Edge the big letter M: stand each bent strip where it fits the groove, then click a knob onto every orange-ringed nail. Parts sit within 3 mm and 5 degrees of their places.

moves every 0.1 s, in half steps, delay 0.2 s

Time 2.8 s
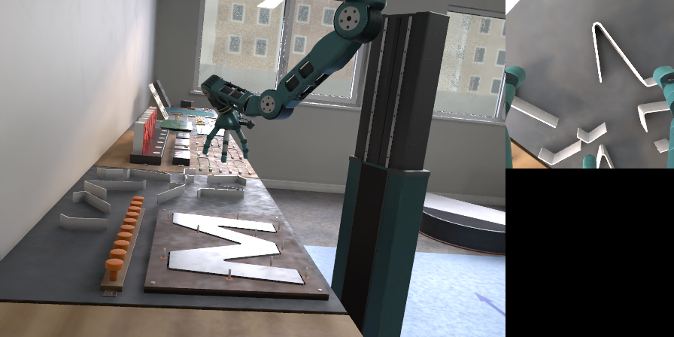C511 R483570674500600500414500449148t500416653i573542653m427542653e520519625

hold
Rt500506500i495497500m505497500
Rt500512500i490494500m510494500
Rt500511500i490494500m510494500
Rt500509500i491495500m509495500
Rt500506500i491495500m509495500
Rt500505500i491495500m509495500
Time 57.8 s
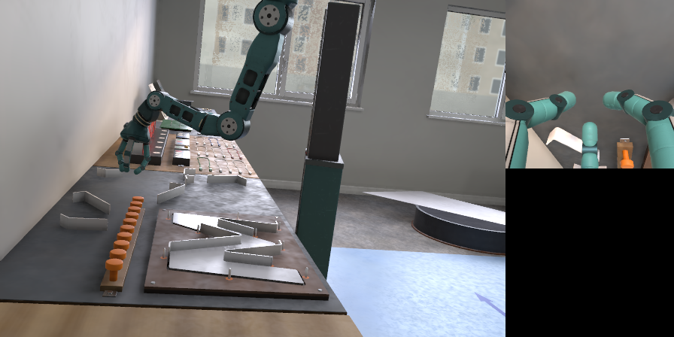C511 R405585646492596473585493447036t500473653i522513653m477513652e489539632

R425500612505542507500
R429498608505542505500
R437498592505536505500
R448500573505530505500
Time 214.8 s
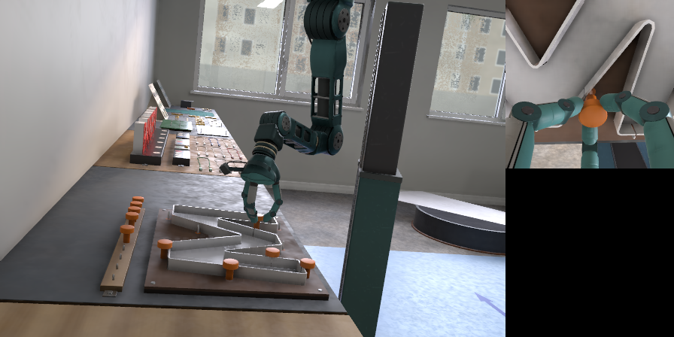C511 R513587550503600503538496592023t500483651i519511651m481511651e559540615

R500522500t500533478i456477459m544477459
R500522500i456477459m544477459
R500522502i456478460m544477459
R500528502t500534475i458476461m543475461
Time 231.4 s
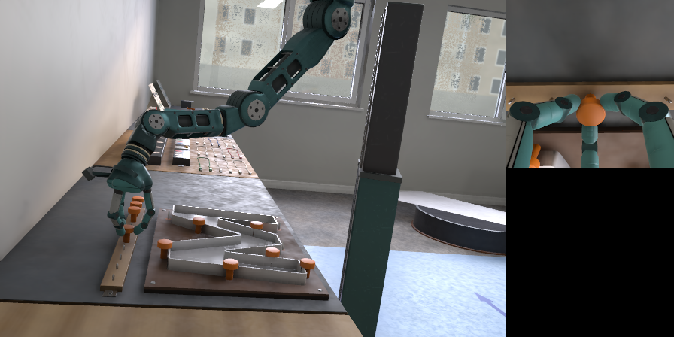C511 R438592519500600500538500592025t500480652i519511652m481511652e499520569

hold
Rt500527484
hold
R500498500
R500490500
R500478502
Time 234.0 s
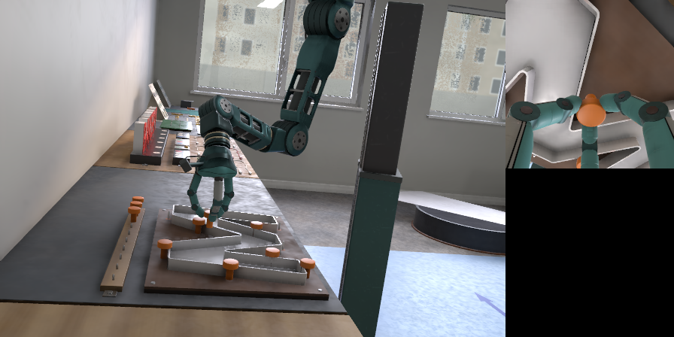C511 R488581526499600500468499595023t500481651i519511651m482510652e529539584

R629502518502446498500
R623502517502450498500
R598508514500460498500
R572516509500470498500
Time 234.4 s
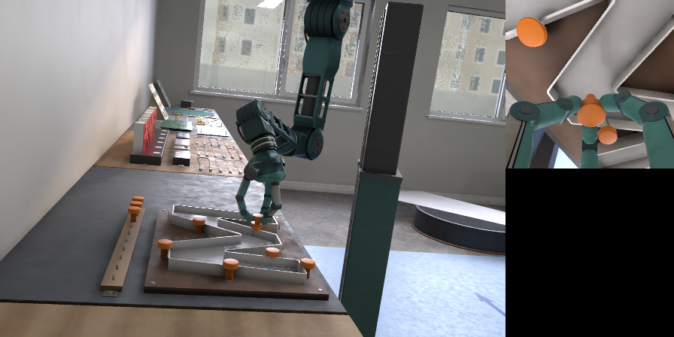C511 R517581530498600501433498574023t500481651i519511652m482510652e542541593

R539520505502484498500t500534477i458476462m542476462
R516520502502494498500t500529482i463479470m537479470
R504512500500498498500t500526485i466481475m534481475
hold
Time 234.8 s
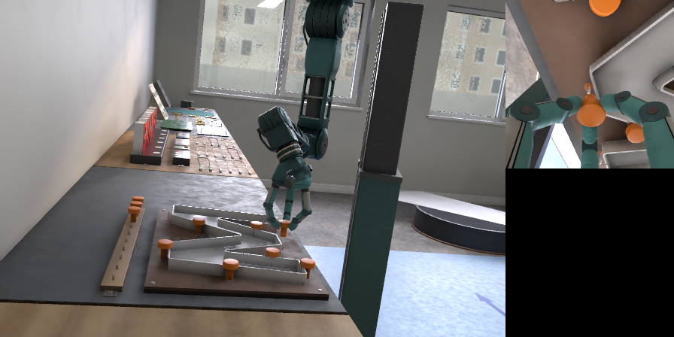C511 R530584532499600501421498561023t500481651i519511652m482510652e546542599

hold
R500504498
R500506496500500498500
R500510498
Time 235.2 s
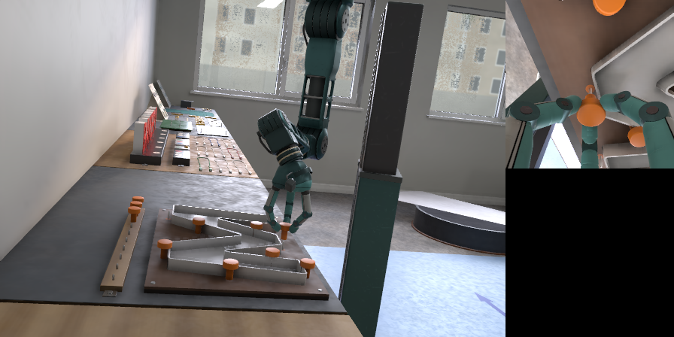C511 R530585532499600501420499560024t500481651i519511652m482510652e546542599

R500514498
R500520500
R500522500
R500524500
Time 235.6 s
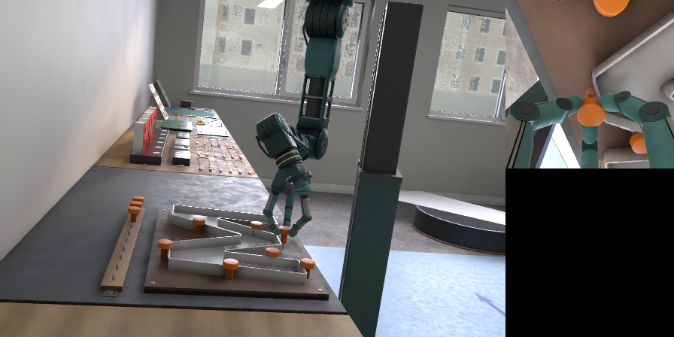C511 R530588531500600501420499560024t500481651i519511652m482510652e546542599

R500524500
R500522500
R500524500t500528483i464480472m536480472
R500530500t500532479i461478467m539477466
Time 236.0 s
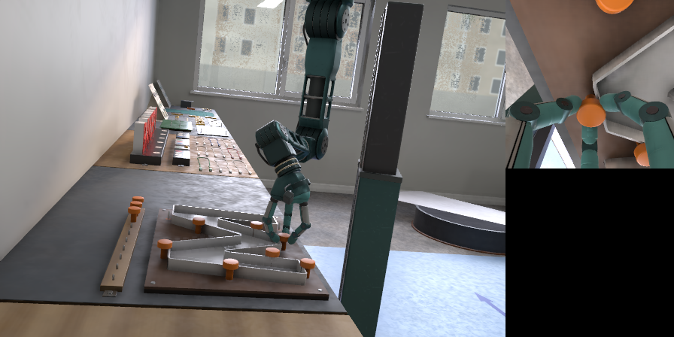C511 R530592531500600501420500560024t500481651i519511651m482510652e547542599

R500532498t500535476i458476463m543475461
R500532498t500536474i457475460m544475459
R500532498i457475461
Rt500536475
hold
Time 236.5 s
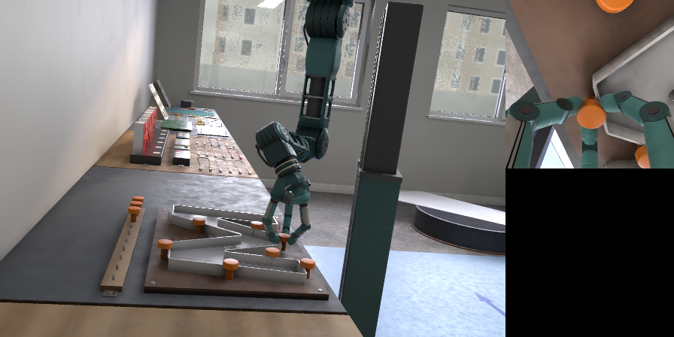C511 R530593532500600500420500561023t500482650i518511651m482510651e547542599

R500530498
R500520498
R500508498
R500502498
R500496498
hold
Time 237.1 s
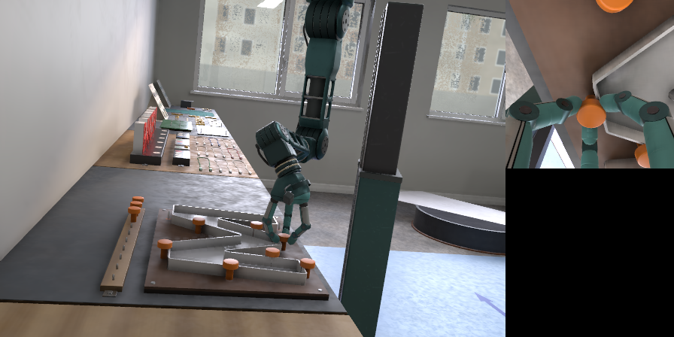C511 R530592532500600501420499561023t500482651i518511651m482510651e547542599

hold
Rt500529482i465480473m536479472
Rt500510495i486492493m514492493
Rt500499500i500500501m500500501
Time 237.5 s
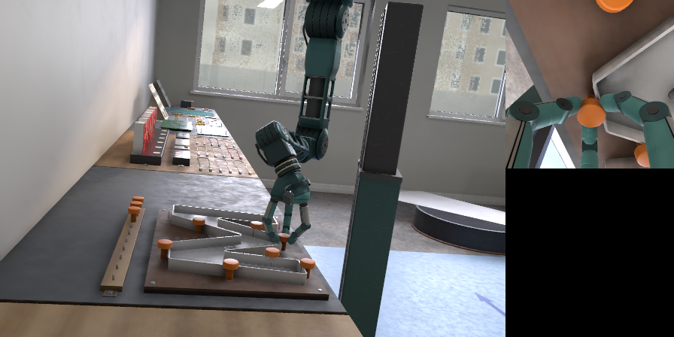C511 R530592532500600501420499561023t500482651i519511651m482510651e547542600

Rt500499500i501500500m499500500
Rt500499500i501501500m499500500
R500500500t500499499i501501499m499500499
R500500500t500494500i504502500m496502499
Rt500488500i509505500m491505499
Rt500489501m491505500
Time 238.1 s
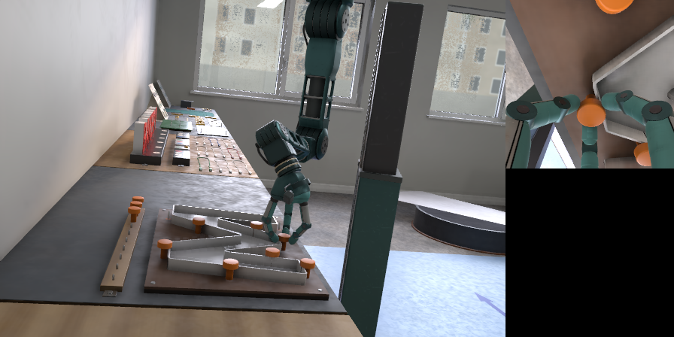C511 R530592531500600501420500560030t500479651i521512652m479512652e547542599

Rt500493501
Ri502501501m498501501
hold
hold
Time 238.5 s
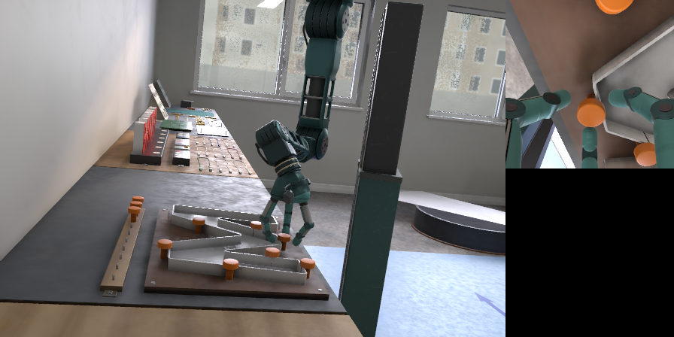C511 R530592531500600501420500560050t500467652i529517652m471517652e547542599

R500488500
R496474500500500502500
R480468504499496508500
R461472511496492515500
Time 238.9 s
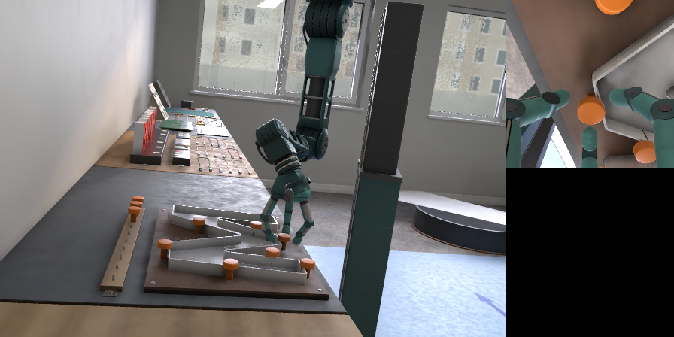C511 R530590531500600501420499560051t500466652i530517653m470517653e547542599

R434486518495488525500
R411500527494482535500
R395504535497474541500
R390502540501470542500
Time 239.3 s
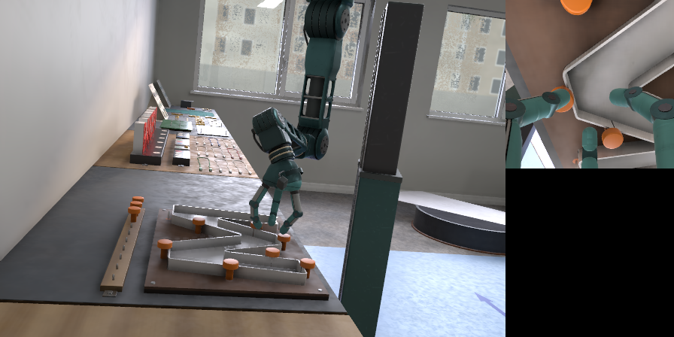C511 R519586534486599497417490555051t500466652i529517653m471517653e547542599

R390498542505466542500
R391494544507462541500
R395492545513460539500
R399490545517456536500
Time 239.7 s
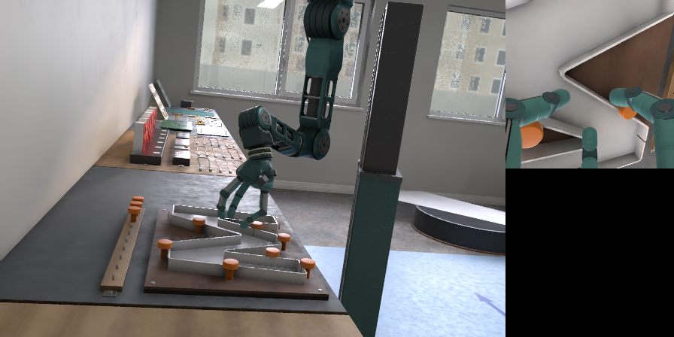C511 R495585543459591491413464534051t500466652i529517653m471517653e548542601

R402490540520452532500
R406492538524450529500
R409492531527446525500
R413494529531444520500
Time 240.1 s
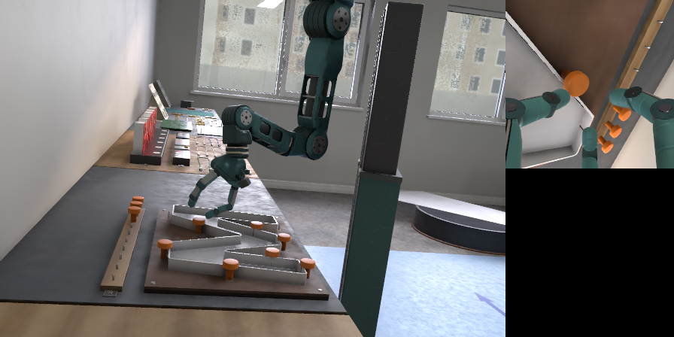C511 R473583552442580484419441500051t500466652i529517653m471517653e545542599

R415498527534442514500
R417500526535440510500
R421504526537438504500
R425506529540438497500
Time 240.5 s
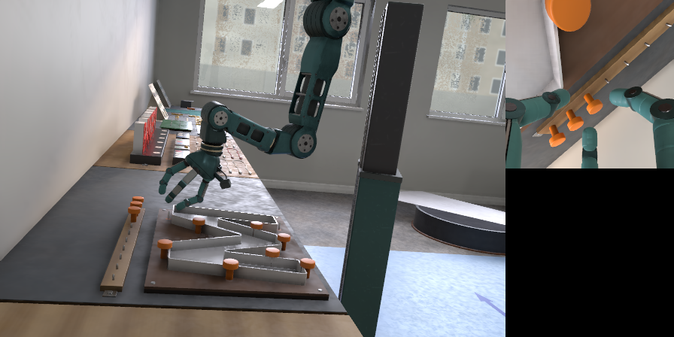C511 R454582558441577475437437455051t500466652i529517653m471517653e536541594

R432508535543438489500
R436510540544438482500
R443508547543438475500
R452506554542440469500
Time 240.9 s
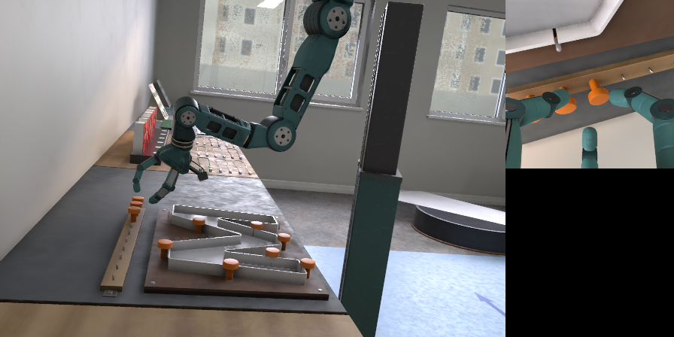C511 R439584565457587475466459416051t500466652i529517653m471517653e521537589

R463500559540444465500
R475498556534452466500
R485500542525466473500
R493504527516480482500
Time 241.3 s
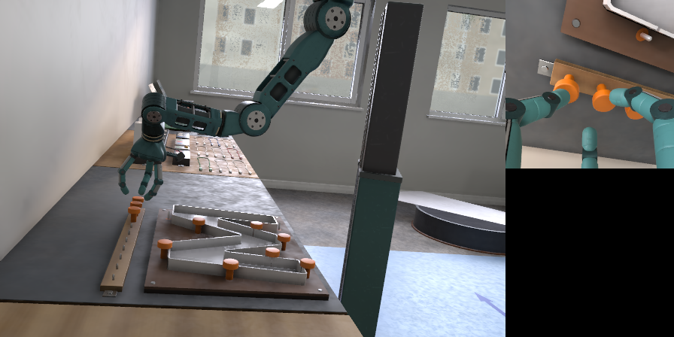C511 R430585578487599490501490400051t500466652i529517653m471517653e503528586

R497506512509492491500
R500508504504498498500
hold
hold
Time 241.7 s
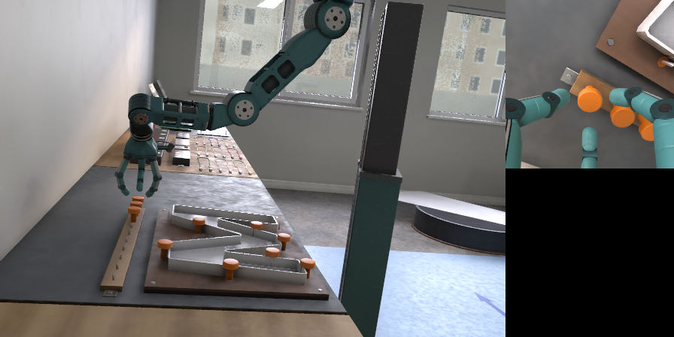C511 R429586583500600500513500401051t500466652i529517653m471517653e494522584

hold
R502514500t500504501i495497500m505497500
R502524502
R502524502t500505500i495497500m505497500
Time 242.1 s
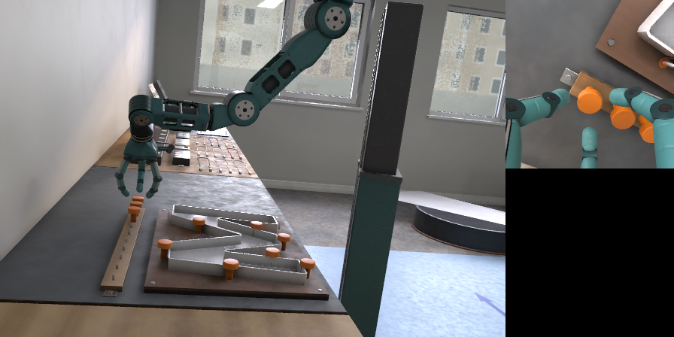C511 R429587583500600500513500401051t500466652i529517653m471517653e494522584

R500520500t500506500i495497500m505497500
R500514500t500506500i495497500m505497500
Rt500506500i495497500m505497500
Rt500506500i495497500m505497500
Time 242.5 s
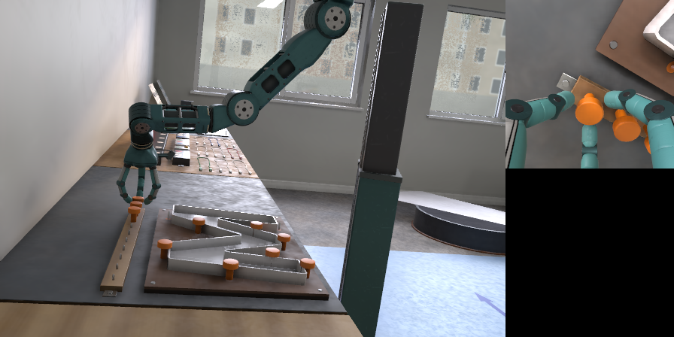C511 R429592583500600500513500401037t500473653i523513653m477513653e494522584

R500500500t500506500i495497500m505497500
Rt500502499i498499499m502499499
Rt500516492i479488488m521488488
Rt500530481i463479471m537479471
Rt500539472i455474456m545474456
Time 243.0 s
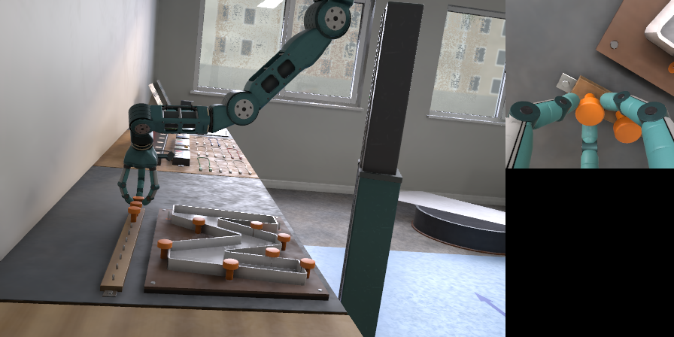C511 R429592583500600500513500401028t500478653i519511653m480511653e494521584

Ri456475457
Rt500537474
Ri457475458
hold
hold
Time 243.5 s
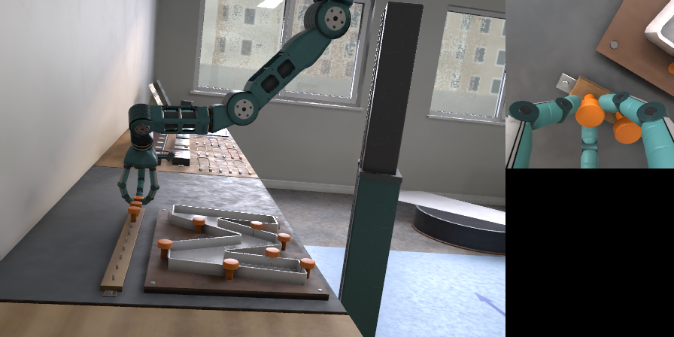C511 R429592583500600500513500401024t500481651i517510652m482511652e494521584

R500490500
R500478500
R500460500
R500448500
R500456500
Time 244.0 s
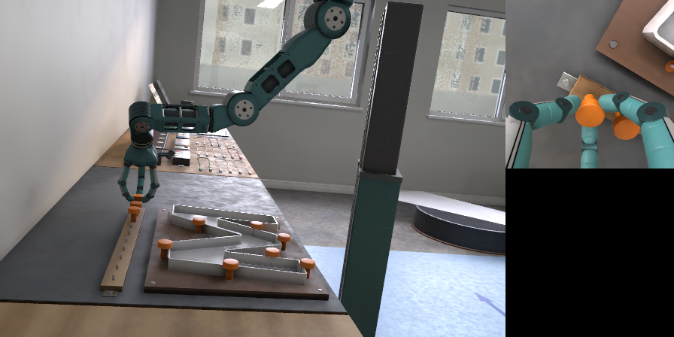C511 R429590583500600500513500401024t500481651i517510652m482511652e494522584

R500470500
R500486500
hold
hold
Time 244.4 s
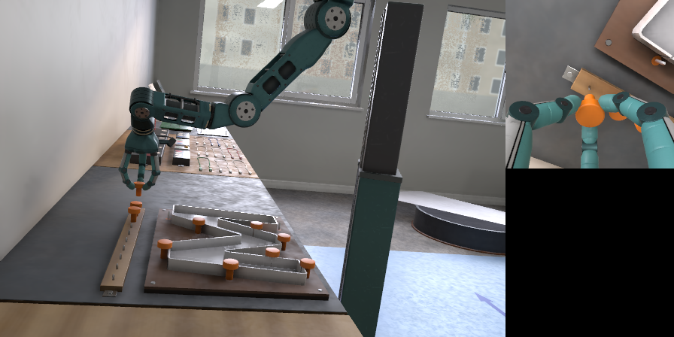C511 R429581583500600500513500401024t500481651i517510652m482511652e495523585

R500498500
hold
R504498501500498500500
R512500503500496500500
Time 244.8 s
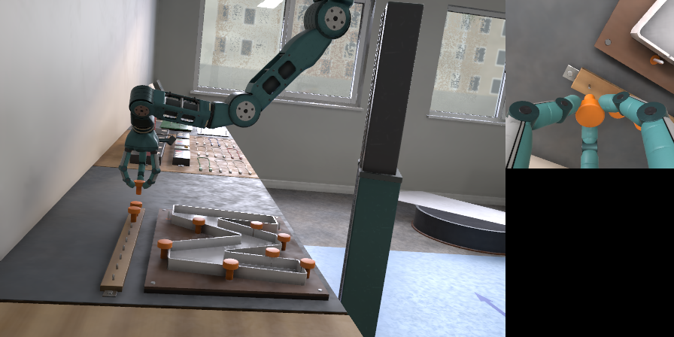C511 R429581583500600500513500401024t500481651i517510652m482511652e495523585

R532500502500490500500
R557500503500482500500
R587500503498472500500
R611500504498466500500
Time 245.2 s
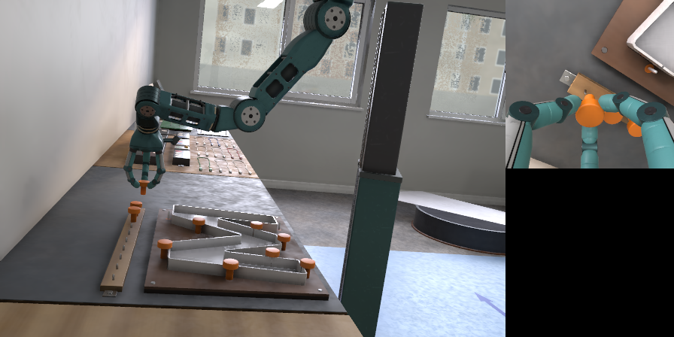C511 R434580583500600500519500402024t500481651i517510652m482511652e499526585

R626500505498462500500
R632500506500458500500t500536475i456476458
R634500506500458500500i456476458
R631500504498458498500i456476458
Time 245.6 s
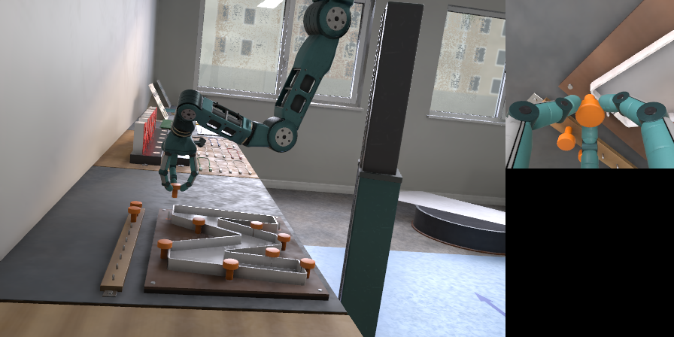C511 R458580584499600499543499410024t500481651i517510652m482511652e522538591

R629500504498458498500i456476458
R624500505498460498500i456476458
R601508506498468498500i456477458
R573516503498476498500i456477458
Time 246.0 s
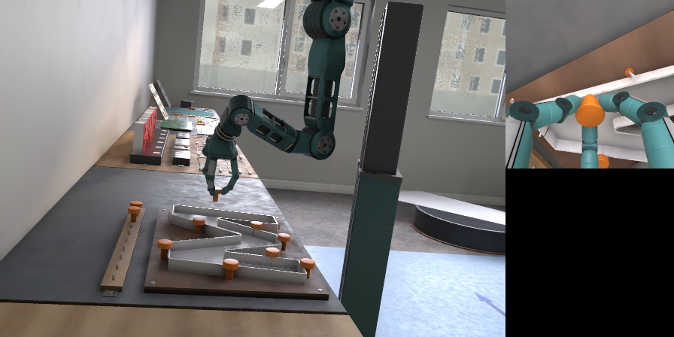C511 R487580585500600498569499428024t500480651i517510652m482511652e551542602

R540520501498486500500i456477458m545475456
R516520500i456477458m545475456
R504514500500500498500i456477458m545475456
Ri456477458m545475456
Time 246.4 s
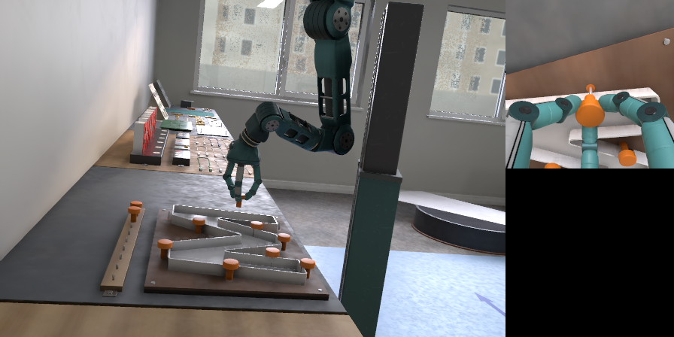C511 R500584586500600497580498440024t500480651i517510652m482511652e567538614

Ri456477458m545475456
Ri456477458m545475456
R500500500i456477458m545475456
R498502498i456477458m545475456
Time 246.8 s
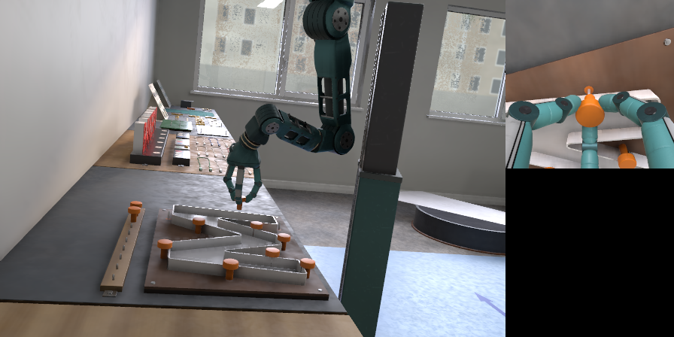C511 R501585586501600497579498439024t500480651i517510652m482511652e567538614

R498506496i456477458m545475456
R498512496i456477458m545475456
R500516500i456477458m545475456
R500520500i456477458m545475456
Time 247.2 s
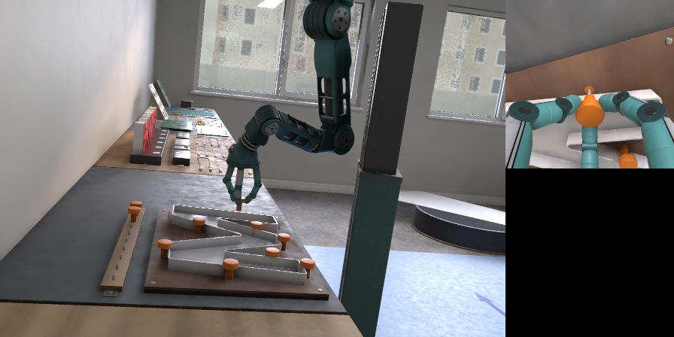C511 R500586585501600497579497439024t500480651i517510652m482511652e567538614

R500524500i456477458m545475456
R500524500i456477458m545475456
R500524500i456477458m545475456
R500522500i456477458m545475456
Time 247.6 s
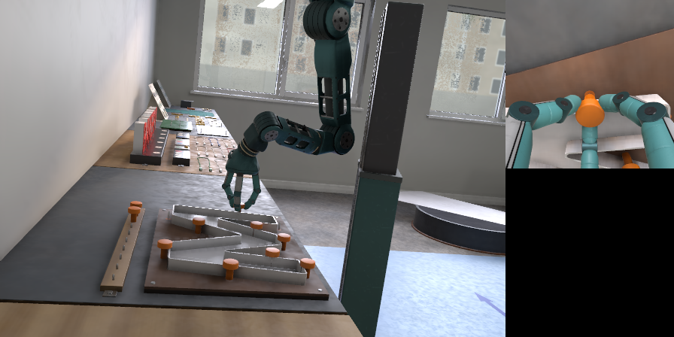C511 R500590585501600497579497439024t500480651i517510652m482511652e567538614

R502522500i456477459m545475457
R500528500t500536474m544475458
R500532500
R500532500500500498500
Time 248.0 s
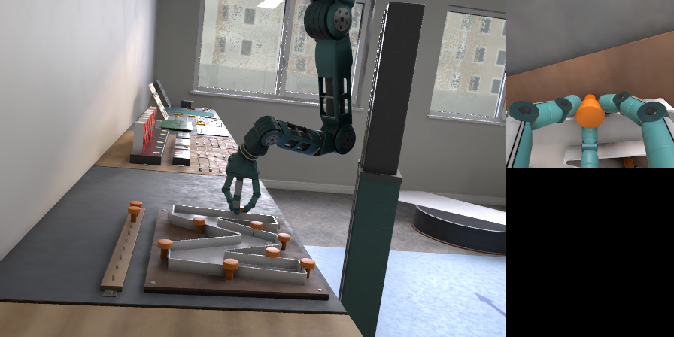C511 R500593585500600497579498439023t500481651i517510651m482511652e567538615

hold
R494502499500500498500
hold
hold
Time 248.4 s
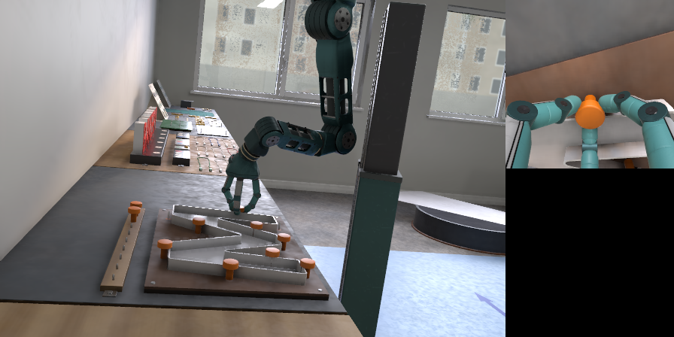C511 R500593585499600496579498439023t500481650i517510651m482511651e568538615

R496504499500500502500
hold
R496502499
hold
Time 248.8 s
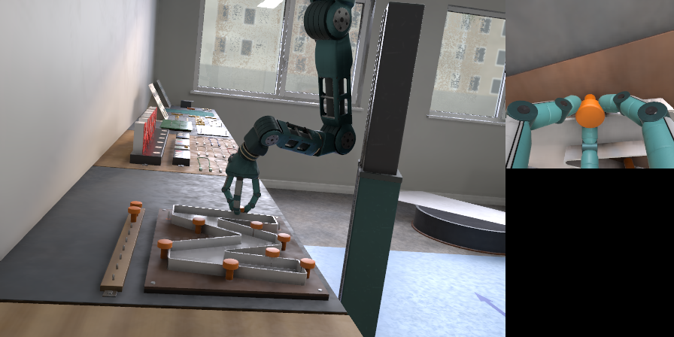C511 R500592585500600497579498439023t500481650i517510651m482511651e568538615

R498500498
R498498498
R500496498500500500500
hold
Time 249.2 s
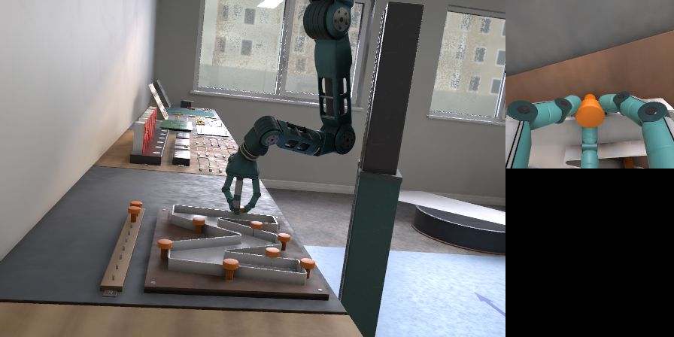C511 R500592585500600497579498439023t500481650i517510651m482510651e568538615

R500494498
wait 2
R500494498500500500500t500527484i467481475m534480474
Rt500508497i489493495m512493495
Rt500499500i500500501m500500501
Rt500499500i501500500m499500500
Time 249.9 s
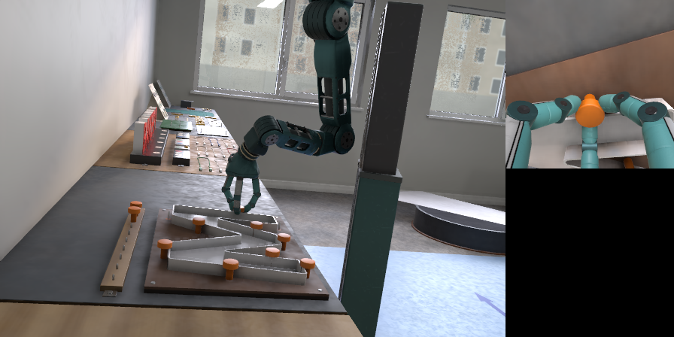C511 R500592585500600497579498439024t500480651i517510651m482511652e568538615

R500498500t500499499i501500499m499501499
Rt500499499i501500499m499501499
R500500500t500494500i505503499m494504499
Rt500488501i510506500m491505500
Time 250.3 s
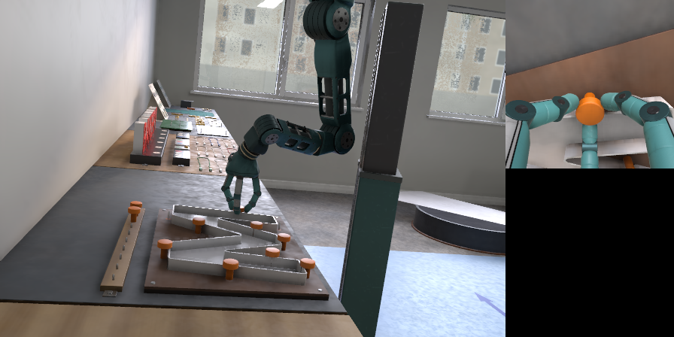C511 R500592585500600497579498439029t500477651i520512652m480512653e567538615

Rt500490501
Rt500495501i506503501
hold
hold
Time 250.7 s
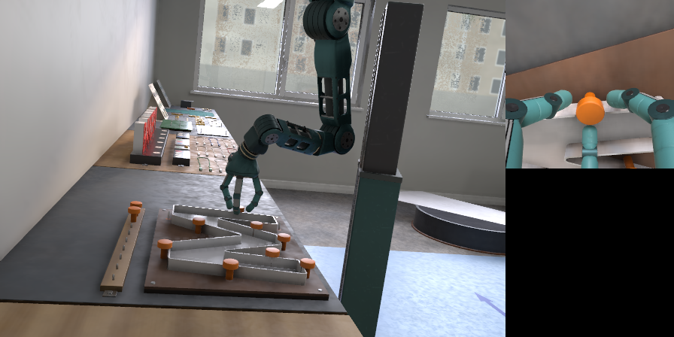C511 R500592585500600497579498439048t500467652i528516652m473516652e567538615

R500488500
R496476499t500499500
R481468496
R461466491500504500500
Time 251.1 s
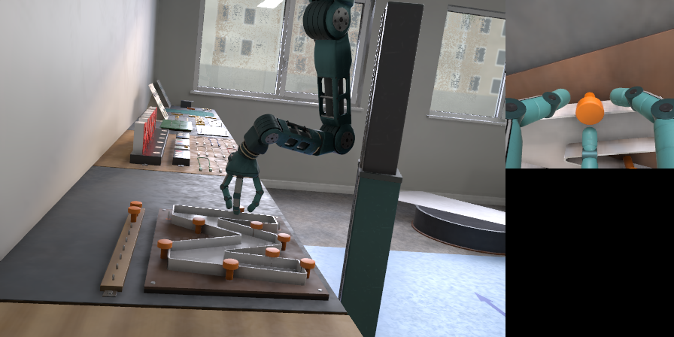C511 R500591585500600497579498439051t500466652i530517653m471517652e567538615

R430478484502508500500
R403492478502510500500
R384500474502512500500
R376500471502514500500
